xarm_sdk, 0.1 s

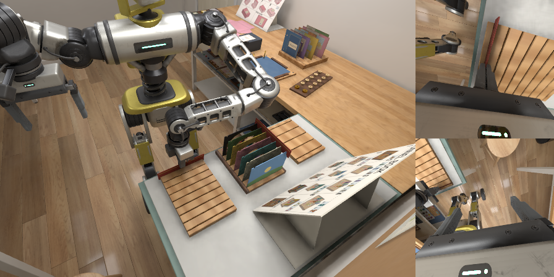R 298 -286 340, 0 0 -100, 0 -100 0, 110. L 326 -3 54, -1 0 -100, 99 13 -1, 1. Base. Camera 795 -110 700, -62 27 -73, 38 92 2
right.set_servo_cartesian([298.1, -285.7, 339.7, -180.0, 0.0, 0.0])
right.set_gripper_position(850)
left.set_servo_cartesian([325.6, -3.4, 54.0, -179.6, 0.0, 97.6])
left.set_gripper_position(7)
base.move(0.0, 0.0, 0.0)

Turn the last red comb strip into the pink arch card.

left.set_servo_cartesian([325.6, -3.4, 71.0, -179.7, 0.0, 97.6])
left.set_gripper_position(0)
base.move(-0.2, 0.0, 0.0)
